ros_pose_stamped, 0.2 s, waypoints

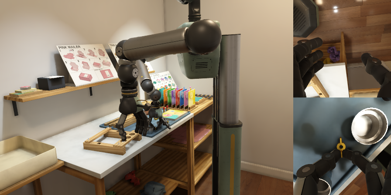R 283 -205 25, 3 -17 -98, -99 -13 -1, 0, tips 0 -10 145, 23 92 138, 0 6 146, -23 91 139. L 375 434 236, 0 0 -100, 70 71 0, 66, tips 0 43 145, 23 -41 147, 0 -41 147, -23 -41 147. Base. Camera 291 1284 560, 3 -98 -21, -100 -1 -6
right_pose: {position: {x: 0.2827, y: -0.2055, z: 0.0252}, orientation: {x: 0.750, y: -0.656, z: 0.069, w: 0.055}}
right_gripper: {position: 0.0000}
right_thumb: {thumb_x: 0.0000, thumb_y: -0.0097, thumb_z: 0.1446}
right_index: {index_x: 0.0230, index_y: 0.0920, index_z: 0.1379}
right_middle: {middle_x: 0.0000, middle_y: 0.0061, middle_z: 0.1463}
right_ring: {ring_x: -0.0230, ring_y: 0.0908, ring_z: 0.1388}
left_pose: {position: {x: 0.3753, y: 0.4341, z: 0.2363}, orientation: {x: 0.380, y: 0.925, z: -0.001, w: 0.000}}
left_gripper: {position: 0.0657}
left_thumb: {thumb_x: 0.0000, thumb_y: 0.0426, thumb_z: 0.1447}
left_index: {index_x: 0.0230, index_y: -0.0408, index_z: 0.1466}
left_middle: {middle_x: 0.0000, middle_y: -0.0408, middle_z: 0.1466}
left_ring: {ring_x: -0.0230, ring_y: -0.0407, ring_z: 0.1468}
base: {forward: 0.0000, left: 0.0000, turn_left: 0.000}

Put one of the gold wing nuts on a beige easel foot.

right_pose: {position: {x: 0.2837, y: -0.2047, z: 0.0477}, orientation: {x: 0.750, y: -0.656, z: 0.069, w: 0.055}}
right_thumb: {thumb_x: 0.0000, thumb_y: -0.0027, thumb_z: 0.1416}
right_index: {index_x: 0.0230, index_y: 0.0890, index_z: 0.1399}
right_middle: {middle_x: 0.0000, middle_y: -0.0049, middle_z: 0.1413}
right_ring: {ring_x: -0.0230, ring_y: 0.0892, ring_z: 0.1395}
left_pose: {position: {x: 0.3754, y: 0.4343, z: 0.2362}, orientation: {x: 0.380, y: 0.925, z: -0.001, w: 0.000}}
left_gripper: {position: 0.0659}
left_thumb: {thumb_x: 0.0000, thumb_y: 0.0430, thumb_z: 0.1447}
left_index: {index_x: 0.0230, index_y: -0.0411, index_z: 0.1466}
left_middle: {middle_x: 0.0000, middle_y: -0.0411, middle_z: 0.1467}
left_ring: {ring_x: -0.0230, ring_y: -0.0410, ring_z: 0.1468}
